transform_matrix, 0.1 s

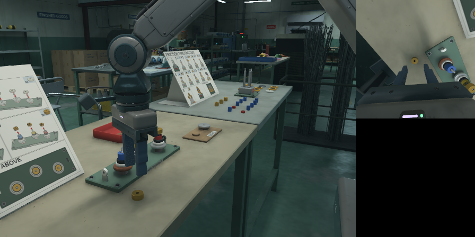R 552 110 76, -1 0 -100, 88 -47 -1, 44. Base. Camera 232 543 326, 44 -86 -27, -89 -46 0
matrix: 0.473 0.881 -0.005 0.552 0.881 -0.473 0.002 0.110 0.000 -0.006 -1.000 0.076; gripper: 0.044
base: 0.000 0.000 0.000

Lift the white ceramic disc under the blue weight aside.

matrix: 0.801 0.599 -0.004 0.573 0.599 -0.801 0.004 0.095 0.000 -0.006 -1.000 0.105
